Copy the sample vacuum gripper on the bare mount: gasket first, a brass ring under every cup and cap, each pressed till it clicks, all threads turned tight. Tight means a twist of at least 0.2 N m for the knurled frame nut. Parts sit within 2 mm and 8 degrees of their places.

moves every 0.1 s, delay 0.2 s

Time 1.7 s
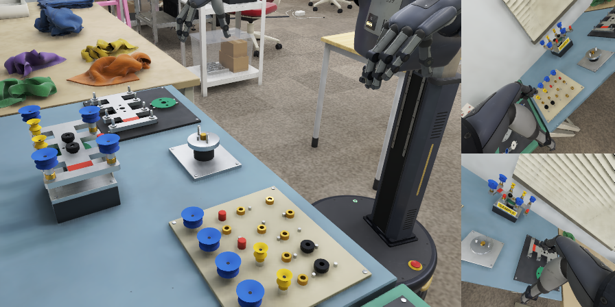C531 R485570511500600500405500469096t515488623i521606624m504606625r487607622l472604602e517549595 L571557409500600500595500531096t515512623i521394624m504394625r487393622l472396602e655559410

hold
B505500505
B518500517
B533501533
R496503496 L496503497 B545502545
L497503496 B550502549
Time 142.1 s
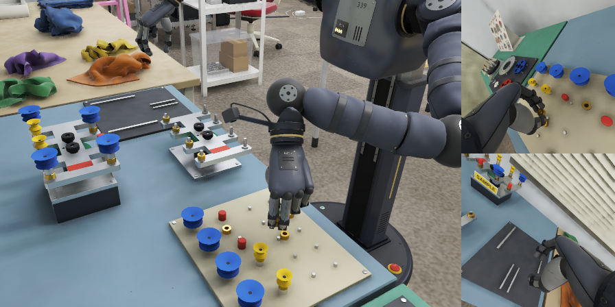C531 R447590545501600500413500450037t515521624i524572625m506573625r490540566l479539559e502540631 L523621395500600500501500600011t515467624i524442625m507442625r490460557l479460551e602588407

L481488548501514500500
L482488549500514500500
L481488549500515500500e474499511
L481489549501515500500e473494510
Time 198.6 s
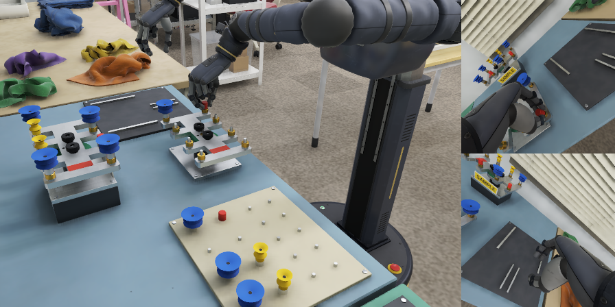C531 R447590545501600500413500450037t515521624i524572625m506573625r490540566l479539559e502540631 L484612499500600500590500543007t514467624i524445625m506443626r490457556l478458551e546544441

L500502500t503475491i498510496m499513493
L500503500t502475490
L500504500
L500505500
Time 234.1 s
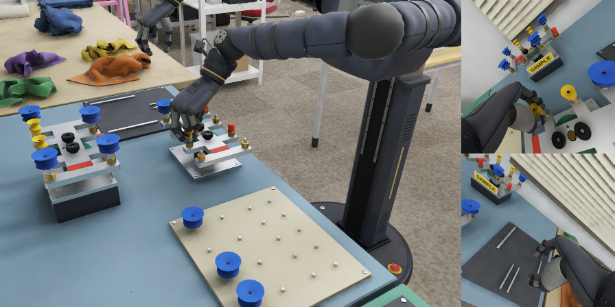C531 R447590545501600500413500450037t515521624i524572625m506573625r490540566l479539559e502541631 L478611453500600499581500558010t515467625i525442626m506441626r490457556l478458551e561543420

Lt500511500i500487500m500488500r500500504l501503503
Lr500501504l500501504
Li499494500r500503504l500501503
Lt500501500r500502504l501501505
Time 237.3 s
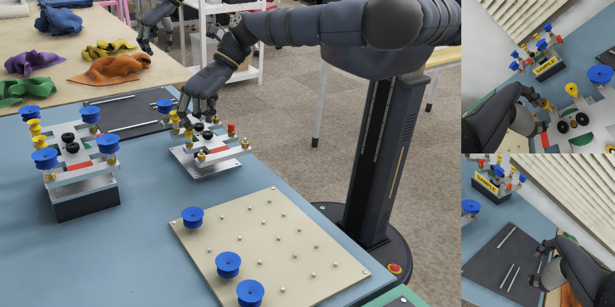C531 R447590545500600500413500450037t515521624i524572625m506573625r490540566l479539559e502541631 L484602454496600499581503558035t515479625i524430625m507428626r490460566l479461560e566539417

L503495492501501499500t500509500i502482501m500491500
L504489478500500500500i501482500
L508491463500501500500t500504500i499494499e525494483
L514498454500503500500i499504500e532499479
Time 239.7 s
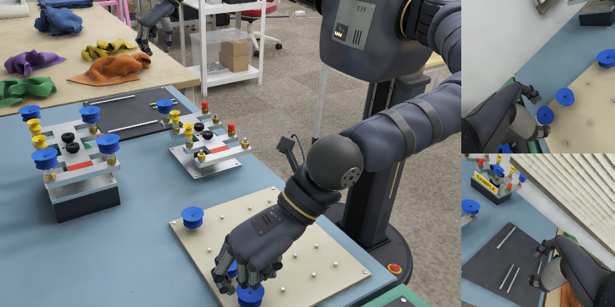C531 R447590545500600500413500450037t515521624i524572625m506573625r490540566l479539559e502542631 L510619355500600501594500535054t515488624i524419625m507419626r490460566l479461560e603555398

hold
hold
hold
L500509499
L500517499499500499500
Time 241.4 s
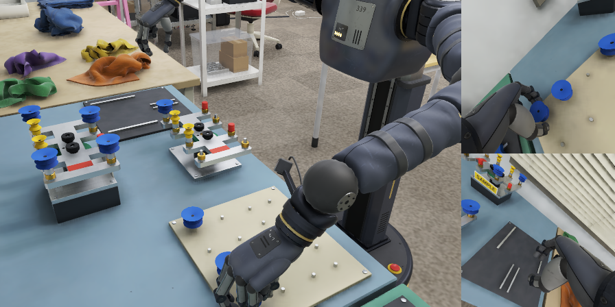C531 R447590545501600500413500450037t515521624i524572625m506573625r490540566l479539559e502542631 L510628355500600500594500535044t515483624i523424625m507425626r490460566l479461560e601560399

Lt500496500i500505500m500506500
Lt500496500i500505500m500503500
Lt500501500i500505500m500500499
Lt500494499i500502499m500504498
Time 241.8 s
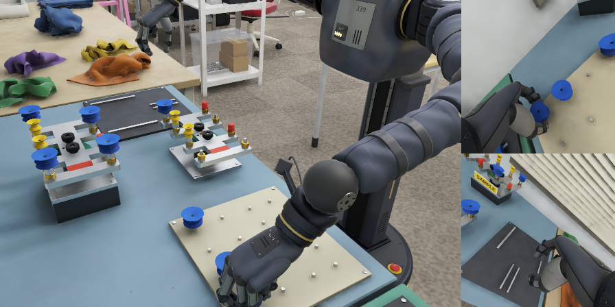C531 R447590545501600500413500450037t515521624i524572625m506573625r490540566l479539559e502542631 L510628355500600500594500535035t515480625i524430626m507431626r490460566l479461560e601560399

Lt501488498i499503499m499506498r500500498l500500498
Lr500500497
Li500504499r500500497l501500497
L500498501i500505499m500506498r500500497
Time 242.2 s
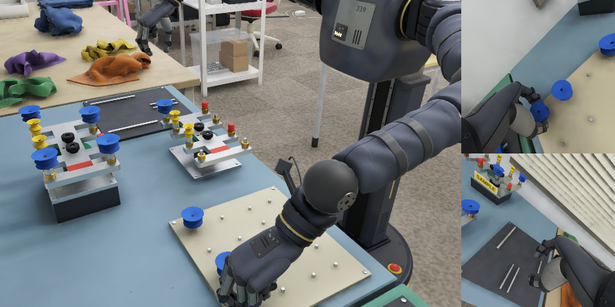C531 R447590545501600500413500450037t515521624i524572625m506573625r490540566l479539559e502542631 L510628354500600500594500535032t515479624i523431625m506432625r490460565l479461559e601560399

L500495500r500500497l501500497
L500493500t500491498r500500497
L500491500
L500486502m500505499r500499497l500500498
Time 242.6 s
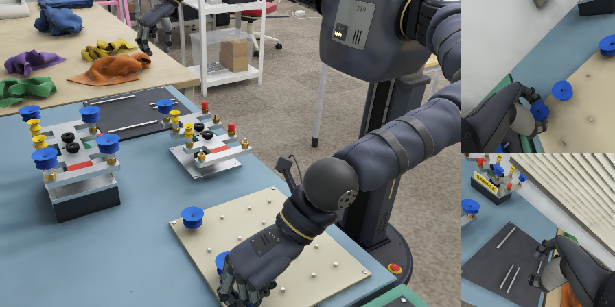C531 R447590545501600500413500450037t515521624i524572625m506573625r490540566l479539559e502542631 L511627354500600500594500535030t515478624i524432625m506433625r490460561l479461555e601559398

L498480506
L495476519
Re500500500 L491475532r499499498l500499499e508480498
L487478542e504481499
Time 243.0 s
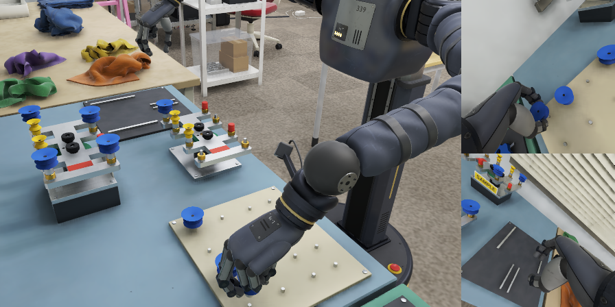C531 R447590545501600500413500450037t515521624i524572625m506573625r490540566l479539559e502542631 L510620357500600500594500535029t515477624i524432625m506433625r491459558l479461553e602556398

L486483547t500490498i499505499m500506498r499499499l500499499e501484500
L486486549t500488498r500498499l500499499e499486501
L486487550i499506499m500507498e496487502
L485488550501501500500t500486497i500507499m500508498l500499499
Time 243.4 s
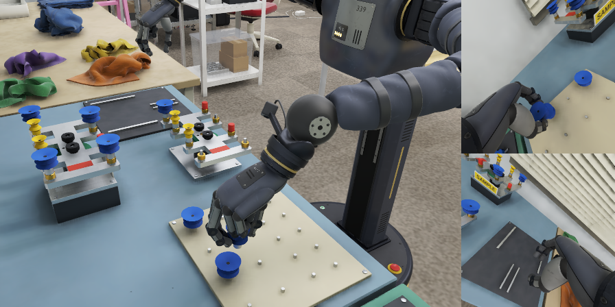C531 R447590545501600500413500450037t515521624i524572625m506573625r490540566l479539559e502542631 L505612375500600499594500535028t515476624i523433625m506434625r490458556l478459552e605549397

L485488550
L485490550
L485491550e482491505
L485492550e478490507
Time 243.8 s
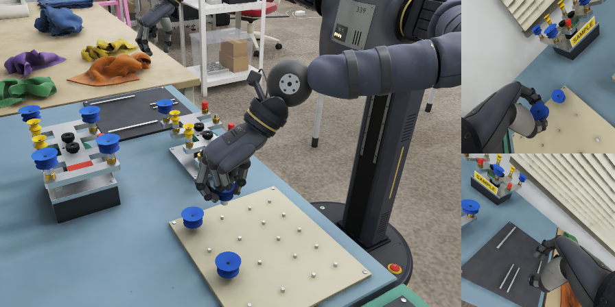C531 R447590545501600500413500450037t515521624i524572625m506573625r490540566l479539559e502542631 L499606397500600500594500534026t515476624i524434625m507434626r490457556l478458551e602544398

L485494550e477492508
L486495550e474493510
L486494549
L487496544
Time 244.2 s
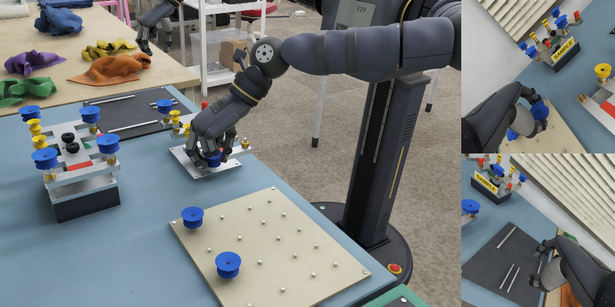C531 R447590545501600500413500450037t515521624i524572625m506573625r490540566l479539559e502542631 L492604419500600500594500534026t514475624i524434625m507435626r490457556l478458551e593541401

L489499536t502487497
L493503525
L496505516
L498504508
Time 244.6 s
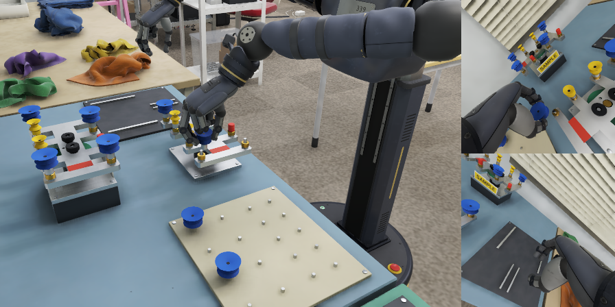C531 R447590545501600500413500450037t515521624i524572625m506573625r490540566l479539559e502542631 L487602436500600500594500534026t515475624i524434625m507435626r490457556l478458551e582539406

hold
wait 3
L500501499
L499502498
L499502497
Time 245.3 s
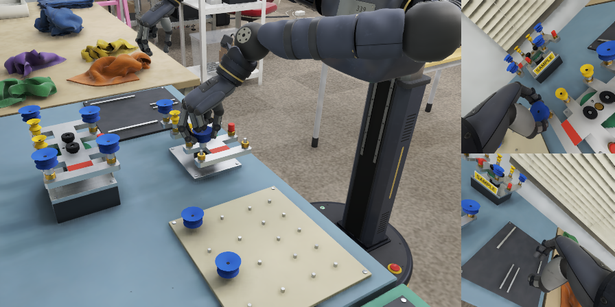C531 R447590545501600500413500450037t515521624i524572625m506573625r490540566l479539559e502542631 L486604439500600500594500534030t515478624i524433626m507433626r490457556l478458551e579540408

L498503497
L499503498
L499504500e499498501
L500505500
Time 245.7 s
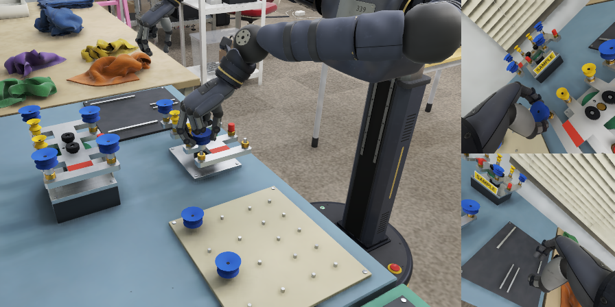C531 R447590545501600500413500450037t515521624i524572625m506573625r490540566l479539559e502542631 L486605438500600500594500534031t515479625i525432626m507433626r490457556l478458551e579540408

L500505500
L500504500
L500502500
hold
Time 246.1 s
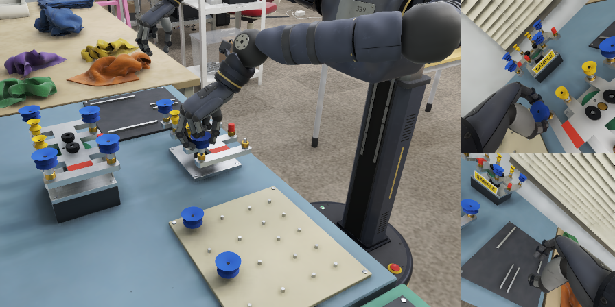C531 R447590545501600500413500450037t515521624i524572625m506573625r490540566l479539559e502542631 L486607438500600500594500534031t515479625i525432626m507433626r490457556l478458551e578540408

hold
L500502500t501487498i498506499m499507498
L500504500t500496499i499502499m500502499
Lt500501500i500499500m500499500
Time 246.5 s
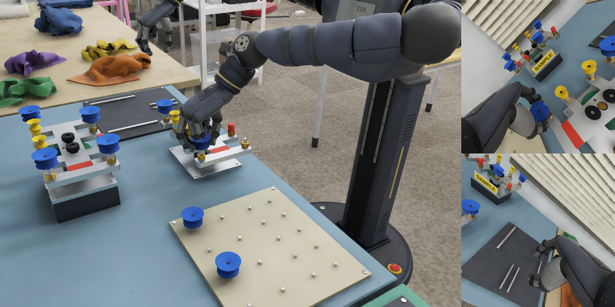C531 R447590545501600500413500450037t515521624i524572625m506573625r490540566l479539559e502542631 L486607438500600500594500534031t515479625i525432626m507433626r490457556l478458551e578541408

Lt500502500i501498500m501498500
Lt500503500i500497500m500496500
L500499500t500504500i500496500m500496500
L500497500t500509500i500488500m500487500r500502504l500502504
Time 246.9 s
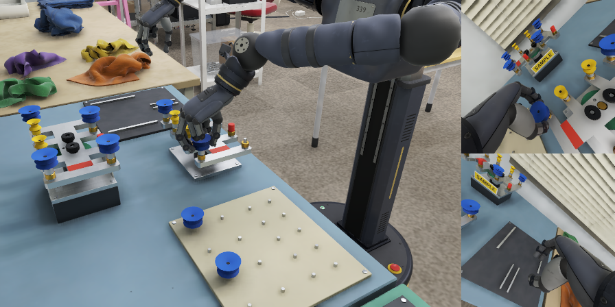C531 R447590545501600500413500450037t515521624i524572625m506573625r490540566l479539559e502542631 L486608438500600500594500534035t516481625i525431626m507431626r490457556l478458551e578541408

L501494500t500505500i500490500r500501504l500501503
L501487500m500493499r500502507l501502505
L502480501i499498500r500501504l501500503
L510482504r500500503l500500503
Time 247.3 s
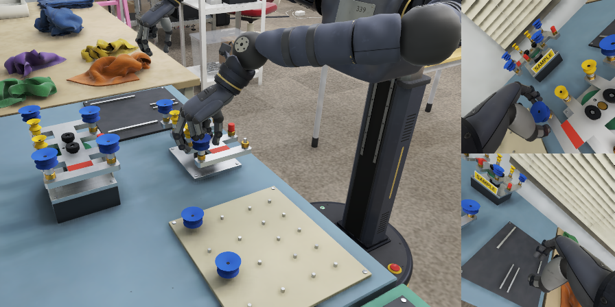C531 R447590545501600500413500450037t515521624i524572625m506573625r490540566l479539559e502542631 L486607438500600500594500534053t516488625i525420626m507420626r490458559l478460554e578541408

L518488508r500500502l500500502
L519497508r500500502
L515504507r500500502l500500501e507498497
L509508504500500500500r500500502l500500501e504499498
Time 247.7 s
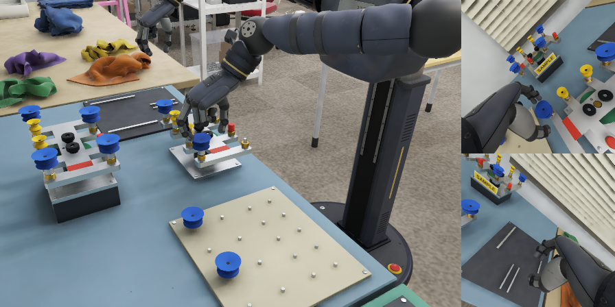C531 R447590545501600500413500450037t515521624i524572625m506573625r490540566l479539559e502542631 L490600440500600500594500534055t515488625i524418626m507418625r490459564l478460557e582538407

L503507502
L500507500
L500510500i500501499
L501512500l501501501
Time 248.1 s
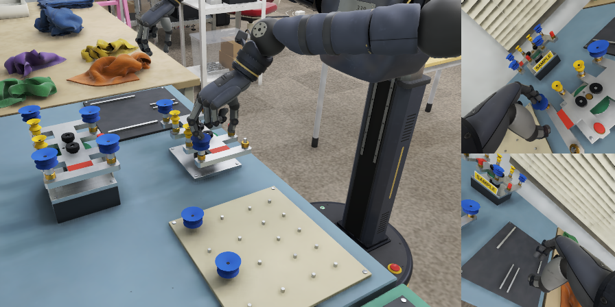C531 R447590545501600500413500450037t515521624i524572625m506573625r490540566l479539559e502542631 L494602442499600500594501534055t516488625i524418626m507418625r490459566l478460559e584537406

L501513500m499500501
L501514500
L502515500m500499502
L502515499i501499501
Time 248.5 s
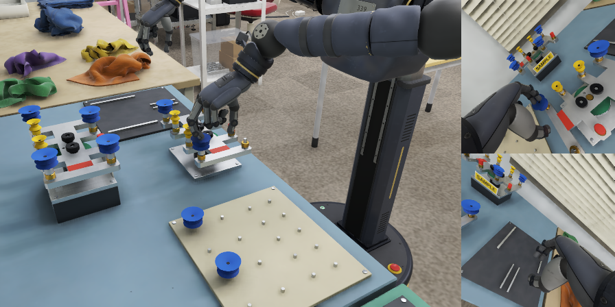C531 R447590545500600500413500450037t515521624i524572625m506573625r490540566l479539559e502542631 L493602442497600499594503534054t516488625i523419625m506419624r490459566l479461560e584538406

Lm500498502
hold
hold
L502502493500500498500m500497502
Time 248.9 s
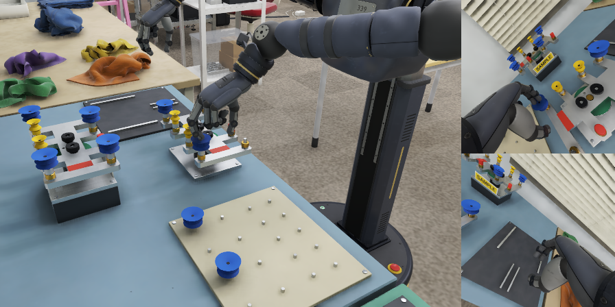C531 R447590545500600500413500450037t515521624i524572625m506573625r490540566l479539559e502542631 L493603442496600499594504534054t516488625i523419625m506420624r490459566l479461560e584539405

L503492484500500500500
L503492467
L506498455m500501500e524499491
L508505448m500502499
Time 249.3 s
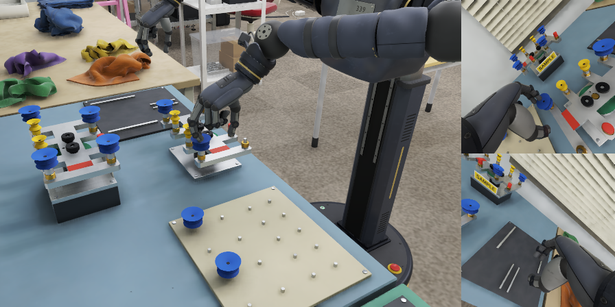C531 R446590545501600500413501450037t515521624i524572625m506573625r490540566l479539559e502542631 L494601437495600499594505534056t516488625i524418625m506417626r490459566l479461560e586538404

L507508446500500499500
L506512446500499498500
L506514446
L507515446501500499500e512509496
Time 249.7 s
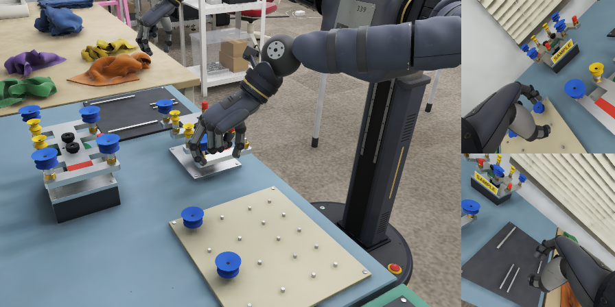C531 R447590545500600500413500450037t515521624i524572625m506573625r490540566l479539559e502542631 L497603415497600499594503534055t516488625i524418626m506419625r490459566l479461560e597540400

L507515447e509509497
L507517447500500499500e503511498
L506518449e499512499
L505517455e497511500
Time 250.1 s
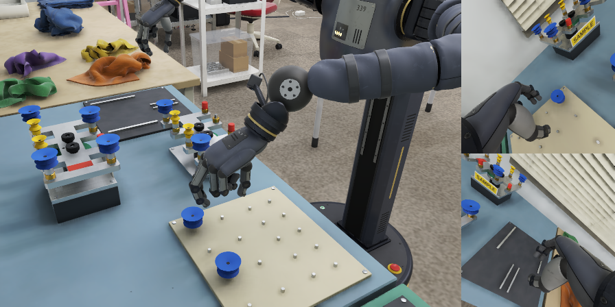C531 R447590545500600500413500450037t515521624i524572625m506573625r490540566l479539559e502542631 L499610391499600500594501534055t516488625i524418626m506419625r490459566l479461560e602544398

L505515463
L504514474
L502512484
L501507493
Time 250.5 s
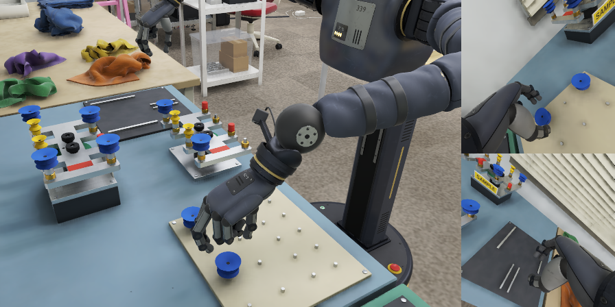C531 R447590545501600500413500450037t515521624i524572625m506573625r490540566l479539559e502542631 L502617373499600500594501534055t516488625i524418626m506419625r490459566l479461560e601550398

L500502498
hold
L500500500
hold
hold
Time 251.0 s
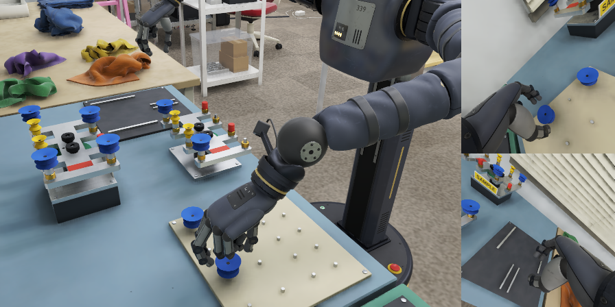C531 R447590545501600500413500450037t515521624i524572625m506573625r490540566l479539559e502542631 L502620370499600500594501534055t516488625i524418626m506419625r490459566l479461560e600552398

hold
L500509500500500499500
L500518500
L500521499500500499500
L500517499
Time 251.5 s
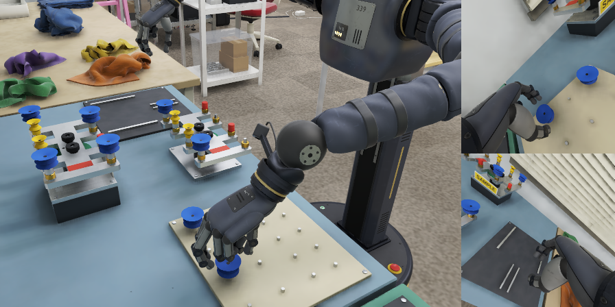C531 R447590545501600500413500450037t515521624i524572625m506573625r490540566l479539559e502542631 L502622370500600500594500534055t516488625i524418626m506419625r490459566l479461560e599553399

L500510500
hold
hold
Lt499496500i500504500m500504500
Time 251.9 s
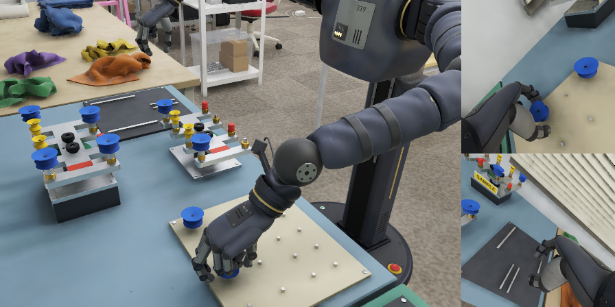C531 R447590545501600500413500450037t515521624i524572625m506573625r490540566l479539559e502542631 L502628370501600500594500534055t516488625i524418626m506419625r490459566l479461560e597556399

Lt499495500i500505500m500505500
Li500505500m500505500
Lt500496500i500505500m500505500
Lt500496500i500505500m500505500
Lt500496500i500506500m500505500
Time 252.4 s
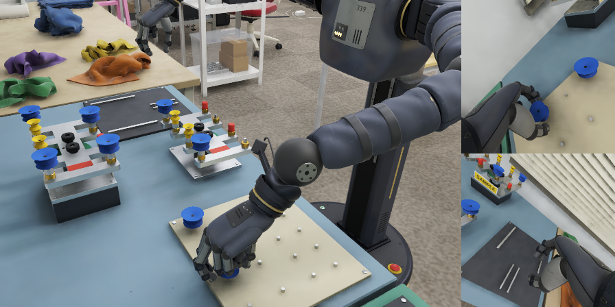C531 R447590545501600500413500450037t515521624i524572625m506573625r490540566l479539559e502542631 L502628370501600500594500534046t515484625i524423626m506424625r490459566l479461560e597556399

Lt500495500i500506500m500505500
Lt500495500i500506500m500505500
Lt500500499i500501500m500506500
Lt501494499i499503499m500502499r500500499l500500499
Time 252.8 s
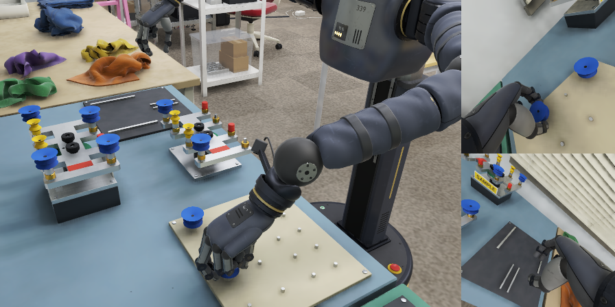C531 R447590545501600500413500450037t515521624i524572625m506573625r490540566l479539559e502542631 L502628370501600500594500534035t515480625i524430626m506430626r490459566l479461560e598556399

Lt501488498i499505499m500503498r500500497l500500498
Lt501483497i499507498m500505497l501500497
L501499501t501485497i499507498m500506498r500500497
L500498501t501486497i499509498m500508498r500500497l501499497
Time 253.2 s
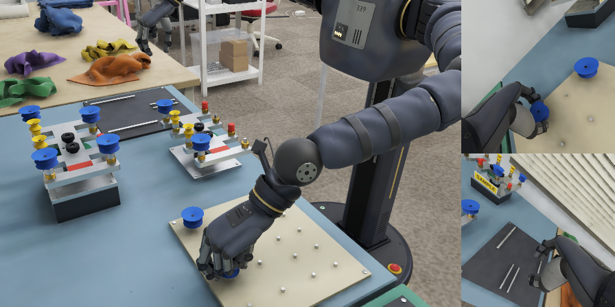C531 R447590545501600500413500450037t515521624i524572625m506573625r490540566l479539559e502542631 L502628370501600500594500534032t515479624i524431626m506431625r490459565l479461559e598556399

L500496500r500500497
L500493500r500500497l500500498
L500490500r500500497l500500498
L501484500
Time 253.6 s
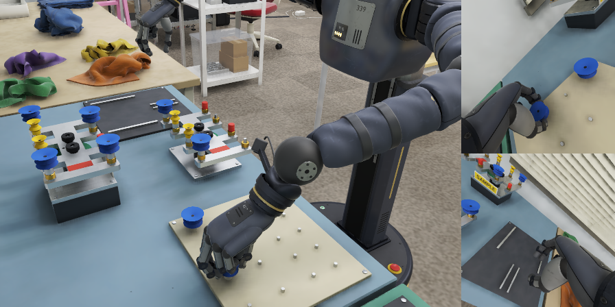C531 R447590545501600500413500450037t515521624i524572625m506573625r490540566l479539559e502542631 L502628370501600500594499534029t515476624i524433625m507433625r490459561l479460555e598556399

L500478501t501487497m499505498r500499497l500499498e504488498
L499467506e505482499
L499459513e508478499
L498461527r499499499l500499499
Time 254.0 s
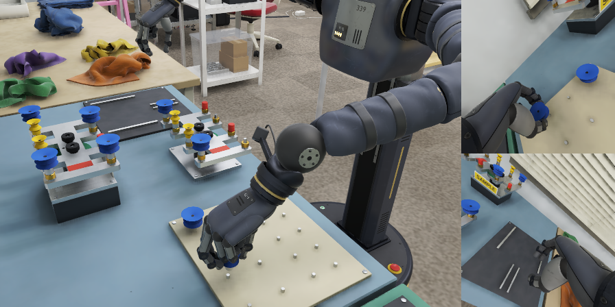C531 R447590545501600500413500450037t515521624i524572625m506573625r490540566l479539559e502542631 L502621370500600500594500534027t515476624i524434625m507434625r491459558l479460553e599553399

L496470540
L495480549
L495487552
L495491553e494487503
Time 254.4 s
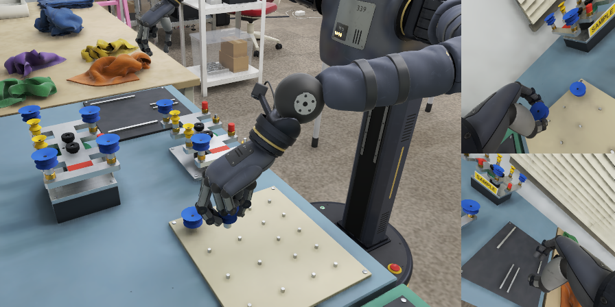C531 R447590545501600500413500450037t515521624i524572625m506573625r490540566l479539559e502542631 L501605381500600500594500534026t515475624i524434625m506434625r490458557l478459551e602544398

L495491553
L495492553
L495493553
L494493554
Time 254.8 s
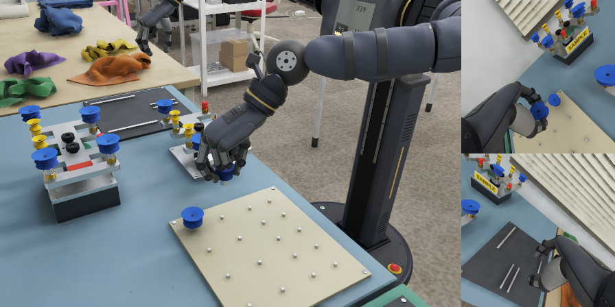C531 R447590545501600500413500450037t515521624i524572625m506573625r490540566l479539559e502542631 L499600404500600499594500535026t515475624i524434625m506434625r490458556l478459551e601539399

L494494553e478489509
L495496553t500488497r500499499l500499500e475489511
L495498554e473492512
L495499554501500500500e471494514
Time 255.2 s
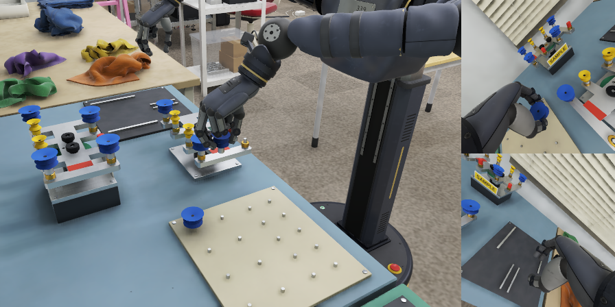C531 R447590545501600500413500450037t515521624i524572625m506573625r490540566l479539559e502542631 L497598427500600500594500535026t515475624i524434625m506434625r490458556l478459551e593535402

L495500554e469494517
L495499553e467495520
L495500554e466494523
L495501553e465495527
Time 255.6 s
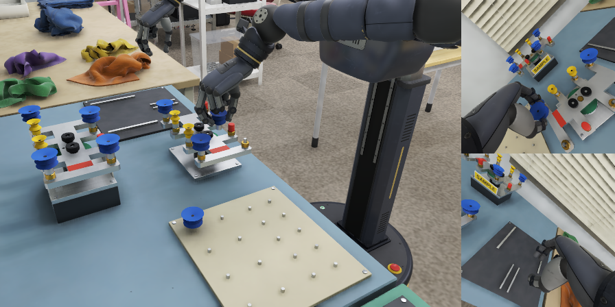C531 R447590545501600500413500450037t515521624i524572625m506573625r490540566l479539559e502542631 L495597450500600500594500535026t514475624i524434625m506434625r490457556l478458551e580532409

L495502552e467496528
L495505545
L496509536
L498513522
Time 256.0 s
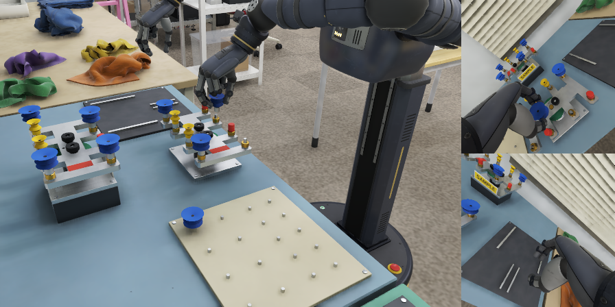C531 R447590545501600500413500450037t515521624i524572625m506573625r490540566l479539559e502542631 L493597474500600500594500535026t514475624i524434625m506434625r490457556l478458551e566530420

L500514510
L500509502
hold
L501500500
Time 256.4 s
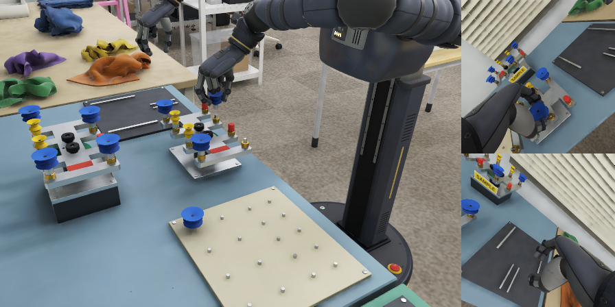C531 R447590545501600500413500450037t515521624i524572625m506573625r490540566l479539559e502542631 L492602484500600500594500535026t514475624i524434625m506434625r490457556l478458551e558533427

hold
L500500500
hold
hold
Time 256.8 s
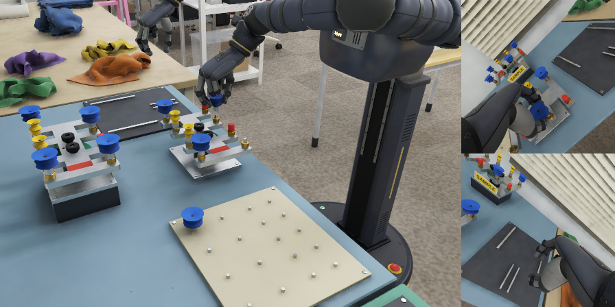C531 R447590545501600500413500450037t515521624i524572625m506573625r490540566l479539559e502542631 L492603484500600500594500535026t514475624i524434625m506434625r490457556l478458551e558533427

hold
L501501500
L501503499
L500505499
L500506499
L500505500
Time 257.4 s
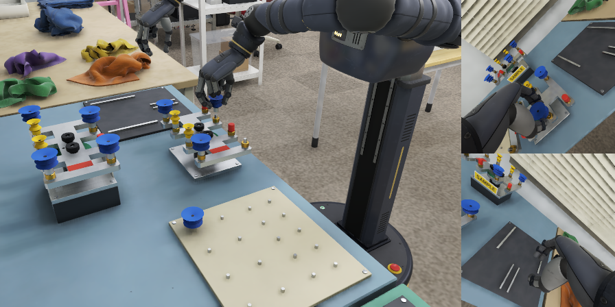C531 R447590545501600500413500450037t515521624i524572625m506573625r490540566l479539559e502542631 L492604484500600500594500535026t514475624i524434625m506434625r490457556l478458551e558534427

L500505500
L500505500
hold
hold
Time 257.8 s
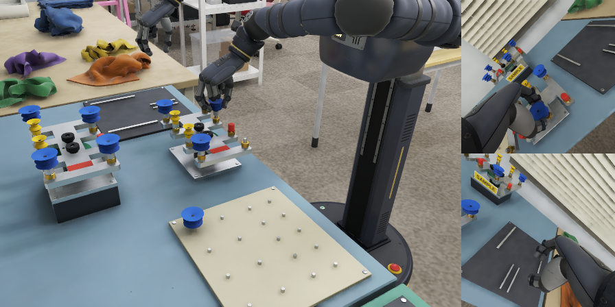C531 R447590545501600500413500450037t515521624i524572625m506573625r490540566l479539559e502542631 L492606484500600500594500535026t514475624i524434625m506434625r490457556l478458551e557535427

hold
hold
hold
hold
hold
